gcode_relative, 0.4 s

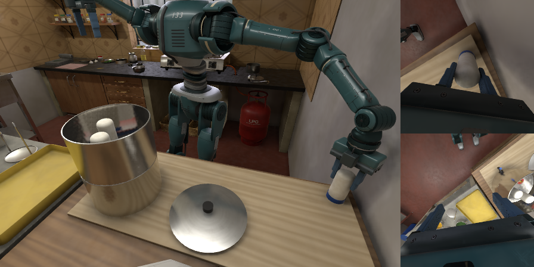R 405 -99 475, 0 0 -100, 0 100 0, 110. L 122 752 92, 0 1 -100, 32 95 1, 47. Base. Camera 730 724 542, -62 -57 -53, -67 74 -2

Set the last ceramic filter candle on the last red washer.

T2 G91 G1 X7.4 Y-9.7 Z48.9 A-0.5 B-0.2 C1.0 S35.6
